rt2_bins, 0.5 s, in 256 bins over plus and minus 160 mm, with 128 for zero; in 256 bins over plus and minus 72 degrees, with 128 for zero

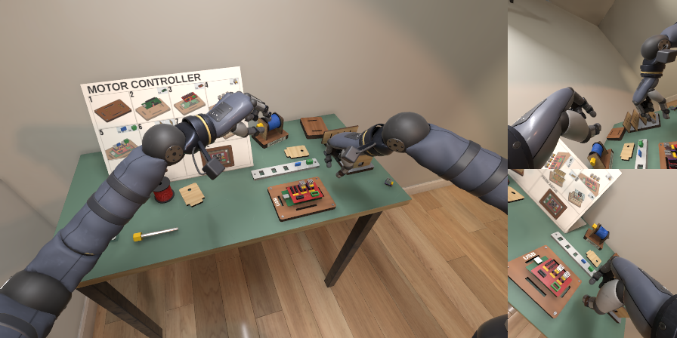R 518 -332 100, 5 -2 -100, 97 24 5, 13, tips 14 27 125, 15 66 126, 7 44 72, -10 40 64, -22 39 58. L 563 -146 242, 35 -68 -65, -29 57 -76, 5, tips 15 -32 124, 15 -62 126, 6 -44 74, -10 -40 66, -21 -39 60. Base. Head -14 46. Camera 128 -20 559, 68 -16 -71, -23 -97 0

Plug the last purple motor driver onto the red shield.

0 119 36 126 130 127 162 222 128 128 128 128 128 128 128 128 129 128 128 129 128 128 128 128 128 128 128 128 128 240 128 128 128 128 128 128 128 128 128 128 128 128 128 128 128 128 128 128 128 128
